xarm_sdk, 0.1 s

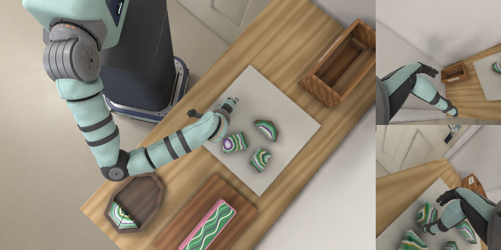R 429 -210 55, 0 0 -100, 49 87 0, 60, tips 13 3 105, 18 75 105, 3 76 105. L 478 15 499, 0 0 -100, -100 0 0, 81, tips 13 10 103, 18 -89 104, 3 -90 105. Base. Camera 356 -422 1041, -4 14 -99, 98 21 -1
right.set_servo_cartesian([428.7, -210.2, 54.6, 179.8, 0.0, 150.9])
right.set_gripper_position(629)
right.move_thumb(12.6, 3.2, 104.6)
right.move_index(18.0, 75.2, 105.4)
right.move_middle(3.2, 75.7, 105.3)
left.set_servo_cartesian([478.1, 14.7, 498.7, 179.7, 0.1, -89.9])
left.set_gripper_position(850)
left.move_thumb(12.7, 10.3, 103.3)
left.move_index(17.8, -89.1, 104.3)
left.move_middle(3.5, -89.6, 105.2)
base.move(0.0, 0.0, 0.0)

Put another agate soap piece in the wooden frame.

right.set_servo_cartesian([428.6, -211.0, 41.4, 179.9, 0.1, 150.9])
right.set_gripper_position(636)
right.move_thumb(12.6, 2.6, 104.6)
right.move_index(17.9, 75.4, 105.4)
right.move_middle(3.2, 75.9, 105.4)
left.set_servo_cartesian([478.0, 14.6, 498.8, 179.7, 0.1, -89.9])
base.move(0.0, 0.1, 0.0)
